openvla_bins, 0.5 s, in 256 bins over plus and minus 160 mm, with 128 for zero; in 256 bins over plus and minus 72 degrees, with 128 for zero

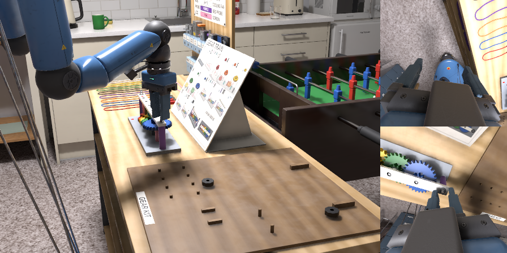R -83 -35 1306, 3 94 34, 72 22 -66, 24. L -507 -250 1779, 3 94 34, 95 8 -31, 94. Base. Camera 524, -3 -94 -34

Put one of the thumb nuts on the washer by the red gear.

151 133 83 128 128 128 112 128 128 128 128 128 128 255 128 128 128
